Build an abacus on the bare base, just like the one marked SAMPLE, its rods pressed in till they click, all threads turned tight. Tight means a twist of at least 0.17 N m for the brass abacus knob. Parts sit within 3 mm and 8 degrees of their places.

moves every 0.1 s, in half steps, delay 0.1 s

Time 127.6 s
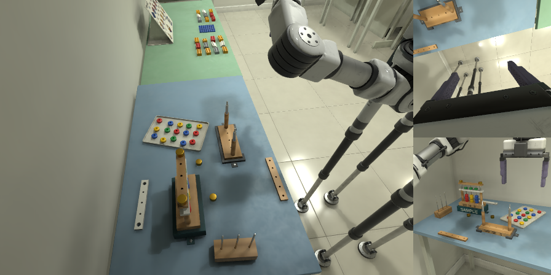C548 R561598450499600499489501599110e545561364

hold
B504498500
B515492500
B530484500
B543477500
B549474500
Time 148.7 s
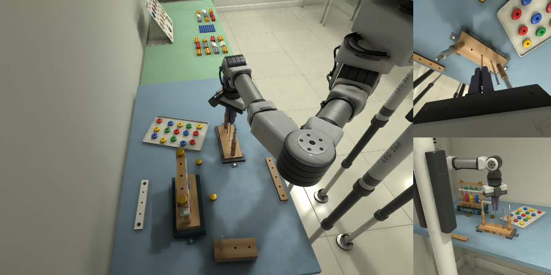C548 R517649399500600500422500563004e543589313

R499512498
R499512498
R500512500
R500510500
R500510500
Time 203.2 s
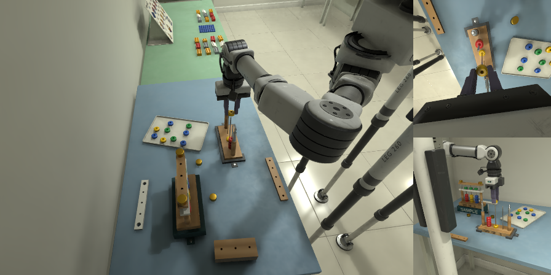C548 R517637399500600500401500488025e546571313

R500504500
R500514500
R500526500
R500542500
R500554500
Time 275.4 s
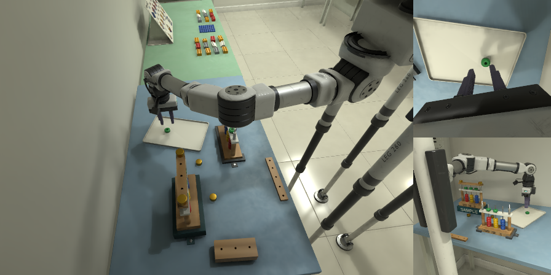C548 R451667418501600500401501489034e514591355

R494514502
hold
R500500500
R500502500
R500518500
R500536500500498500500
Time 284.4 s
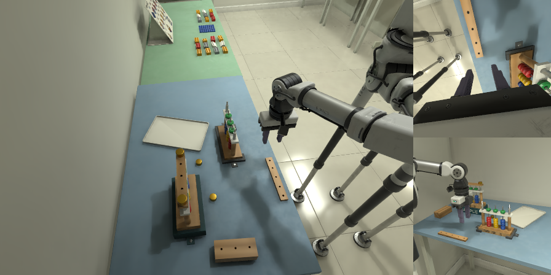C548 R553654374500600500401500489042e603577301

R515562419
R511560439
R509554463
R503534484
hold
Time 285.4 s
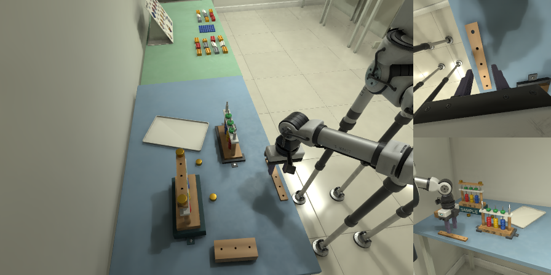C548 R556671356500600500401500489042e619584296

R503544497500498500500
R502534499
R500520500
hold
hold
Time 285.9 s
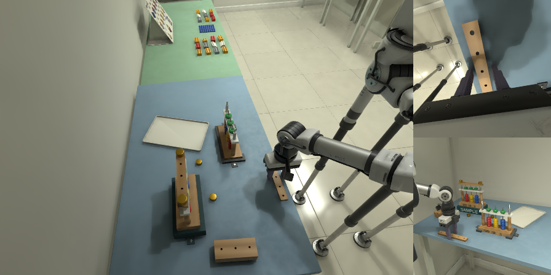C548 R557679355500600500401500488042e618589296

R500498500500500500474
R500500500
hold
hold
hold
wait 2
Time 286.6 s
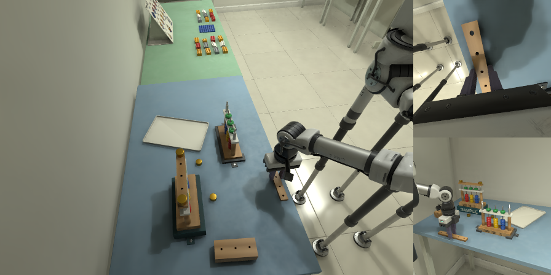C548 R557679355500600500401500488025e617589296

hold
R499470503
R496440508
R487420523e487462505
R475416544e461468509
R462422562
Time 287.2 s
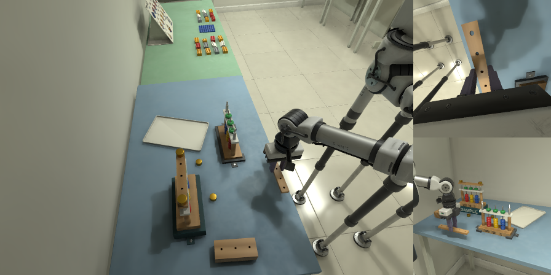C548 R555667358500600500401500488025e617584297

R455432572
R451442580
R450446583
R449448581501502502500
R447450579
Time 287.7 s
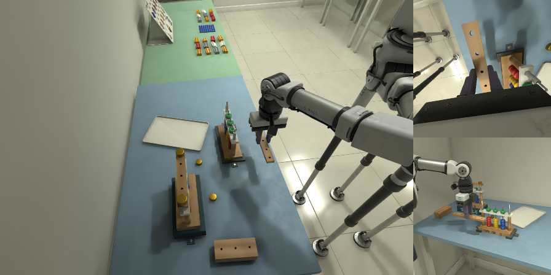C548 R543650378500600500401500488025e595577303

R444450578
R439448574
R428450562
R422454550
R430474530
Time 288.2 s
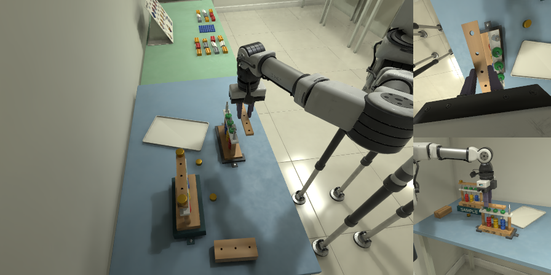C548 R526637396500600500401500489025e574571317

R446494516
R470504506
hold
hold
hold
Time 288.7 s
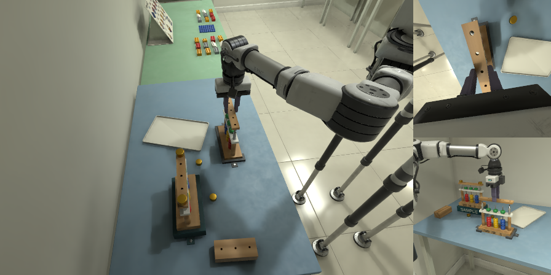C548 R517635399500600500401500489025e567571324

R501508496
R500518494
R501522496502498499500
R499520498
R500518500500500500500
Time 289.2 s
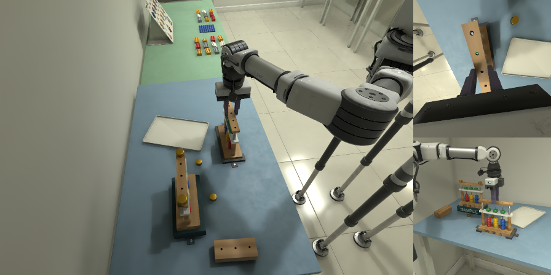C548 R517639398500600501401500488025e567572323

R500516500
R500510500
R500504500
hold
hold
R500500500500500500510
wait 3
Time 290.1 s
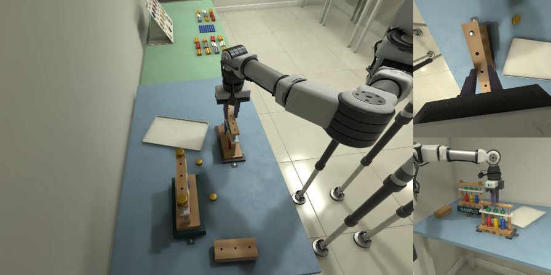C548 R517642398500600500401500488025e567574323

hold
hold
R497488497500496500500
R489466491500488500500
R472460480500478500500
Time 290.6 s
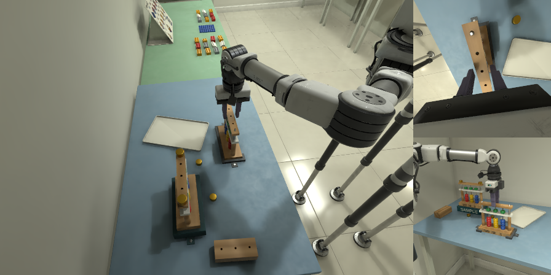C548 R517641398500600500401500488035e567573323

R452474466500468500500
R441494457500462500500
R438506454499460498500
R441514457500460500500
R442518461500460500500
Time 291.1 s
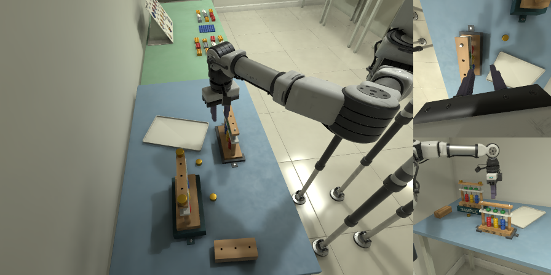C548 R505636389500600500408500461035e567571324

R447526461500460500500
R450534464500460500500
R456544469498460501500
R461552473498460501500
R470560479500460500500
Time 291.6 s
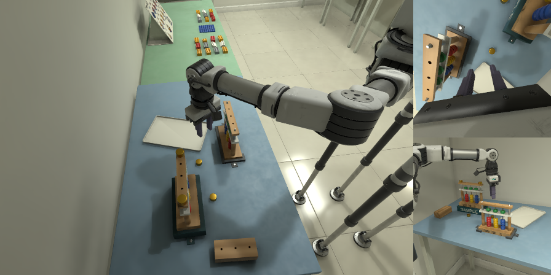C548 R492643380501600500428500430035e564575326

R477566482501460502500
R481570487501460502500
R486576490500460500500
R492574494500464500500
R495564498500470500500
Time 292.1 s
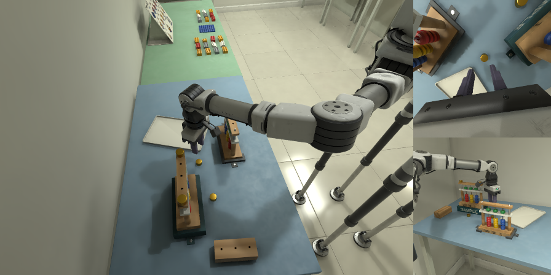C548 R486661375500600500458500409035e560584328

R497544499500478500500
R499520498
hold
hold
hold
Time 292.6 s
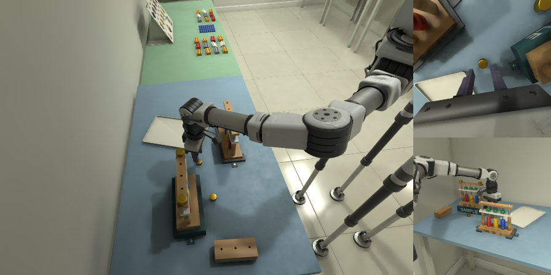C548 R485671375501600500473500404035e559589329

R499526498
R499550496
R501552496
R499536496
R500518500
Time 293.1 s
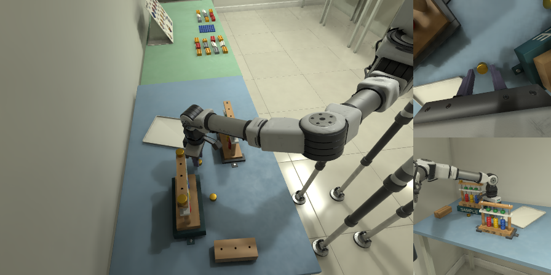C548 R485678374501600500472500404035e559593329

hold
hold
R500500500500500500480
hold
R500502500
hold
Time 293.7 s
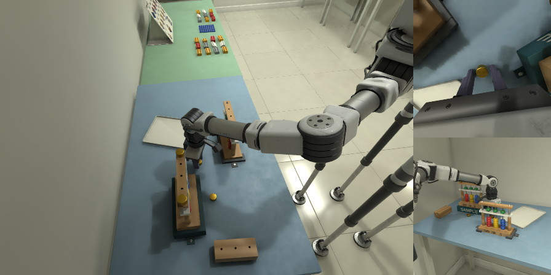C548 R485680374500600500472500404030e559594330

hold
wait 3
R502474499500494500500
R504446501500486500500
R511426501500476500500
R520428504500468500500
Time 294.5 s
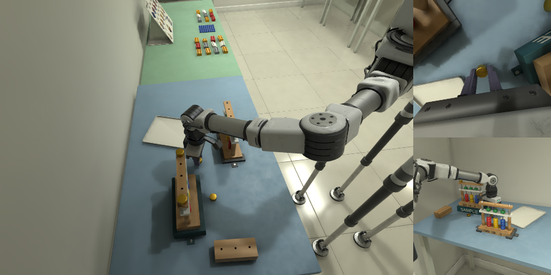C548 R485675374500600500477500403024e559591329

R527432504500464500500e521462480
R529436505500462500500
R534440505501462497500
R536442507501462497500
R538446506499464498500
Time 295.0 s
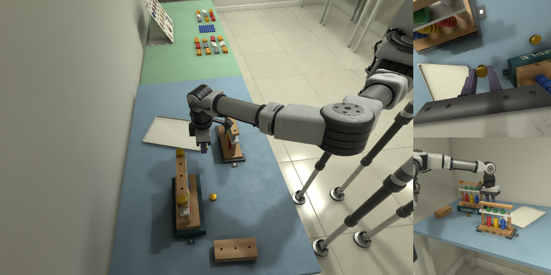C548 R492658375500600500509500400024e564581324

R540448505500464500500
R541450507500462500500
R541450507501462497500
R541450507501462497500
R542450507500464500500
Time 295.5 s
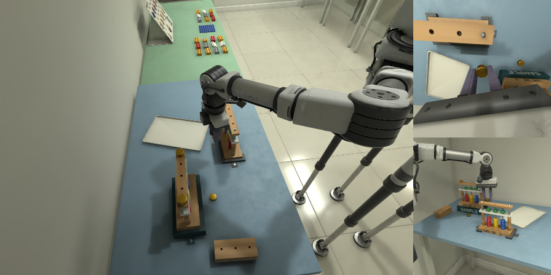C548 R502644377500600500541500409024e571570320

R547450507499464498500e530468488
R547452509499464498500e527492480
R549464509499464498500e527496480
R549484507499468498500e525492485
R535510505502476499500
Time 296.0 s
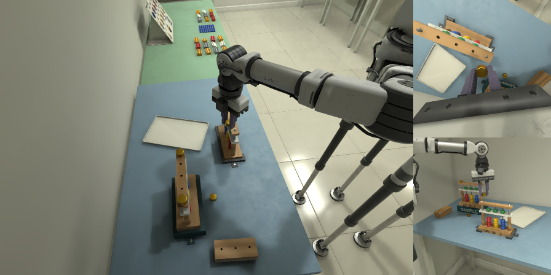C548 R514632379499600500569500427024e579564317

R518530502502482499500
R504528501
hold
R500500500500500500500
hold
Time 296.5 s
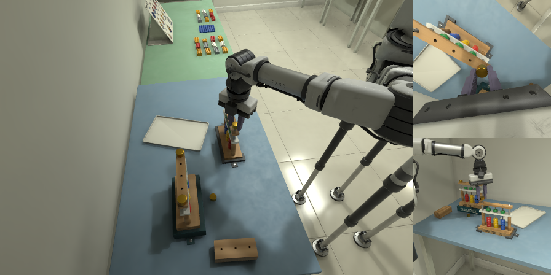C548 R519636380500600500578500437024e581564315

R500502500
R497510499
R496516495
R496516495
R497512499
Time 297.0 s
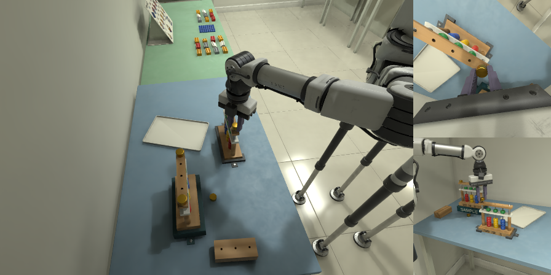C548 R519638379500600500578500438024e580565315

hold
R500502500
hold
hold
R500502500
R500504500
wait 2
R500504500498542501500
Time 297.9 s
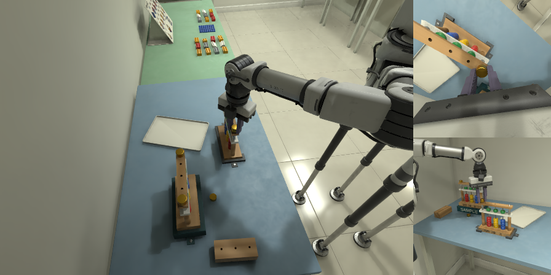C548 R518639379500600500578500437024e580566315

R500504500498584501500
R500504500498606501500
R500504500500608500500
R501504497501610502500
R501504497499610503500
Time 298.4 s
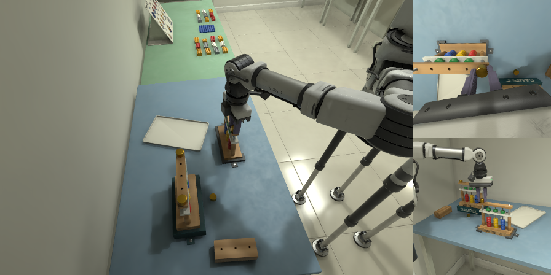C548 R518639380500600500523500403024e579570314

R501504497499608503500
R501504497498608501500
R501504496498608501500
R501504496498610501500
R499504496498610501500
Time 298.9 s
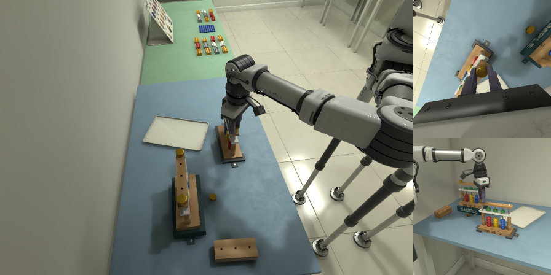C548 R518639380499600501433500426024e579575312

R499504496497608503500
R499504496497608503500
R499504496499608503500
R497504497499608503500
R497504497499608503500
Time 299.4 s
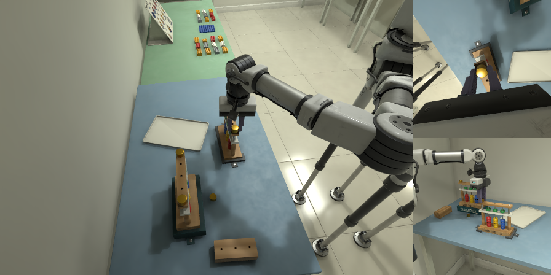C548 R519639380500600501401499513024e579580312

R497504497499610503500
R497504497499610503500
R497504499499608503500
R499504498499608503500
R499504496499608503500
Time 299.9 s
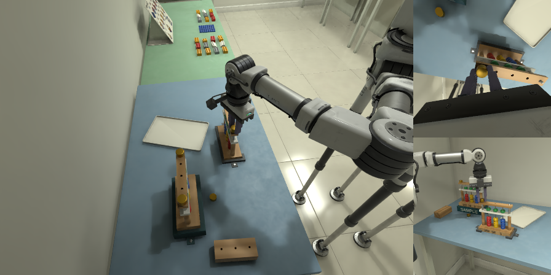C548 R518639380500600501454499589024e579583312

R499504496501608502500
R497504497499608503500
R497504499499602503500
R499500498498566501500
R499498498498528501500
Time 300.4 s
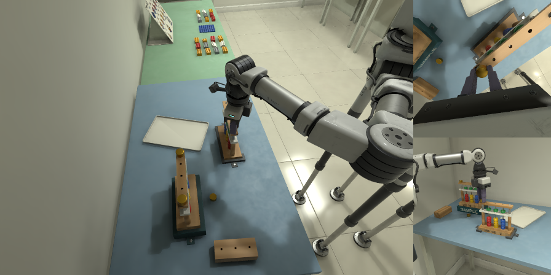C548 R518639379500600501545499589024e578586311

hold
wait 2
R500500500500500500510
R500500500500500500507
hold
hold
